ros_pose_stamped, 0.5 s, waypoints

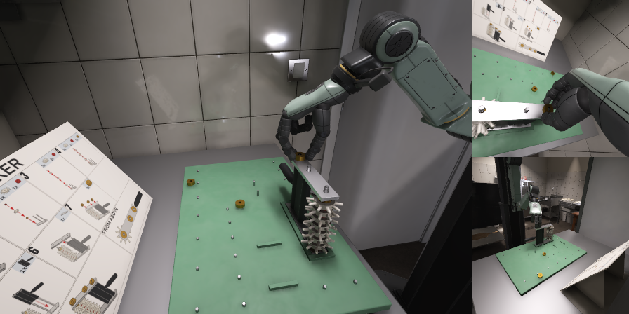R 488 19 189, 0 0 -100, 93 -38 0, 18, tips 19 37 149, 31 74 149, 8 74 150, -14 50 69. Base. Camera 631 481 422, 2 -89 -46, -100 0 -4
pose: {position: {x: 0.4884, y: 0.0191, z: 0.1892}, orientation: {x: -0.830, y: -0.558, z: 0.000, w: 0.002}}
gripper: {position: 0.0179}
thumb: {thumb_x: 0.0193, thumb_y: 0.0370, thumb_z: 0.1486}
index: {index_x: 0.0310, index_y: 0.0737, index_z: 0.1495}
middle: {middle_x: 0.0075, middle_y: 0.0743, middle_z: 0.1500}
ring: {ring_x: -0.0135, ring_y: 0.0501, ring_z: 0.0692}
base: {forward: 0.0000, left: 0.0000, turn_left: 0.000}

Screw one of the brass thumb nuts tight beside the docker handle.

pose: {position: {x: 0.4885, y: 0.0193, z: 0.1897}, orientation: {x: -0.951, y: -0.309, z: -0.002, w: 0.000}}
gripper: {position: 0.0031}
thumb: {thumb_x: 0.0209, thumb_y: 0.0495, thumb_z: 0.1446}
index: {index_x: 0.0301, index_y: 0.0687, index_z: 0.1481}
middle: {middle_x: 0.0073, middle_y: 0.0673, middle_z: 0.1473}
ring: {ring_x: -0.0135, ring_y: 0.0509, ring_z: 0.0676}
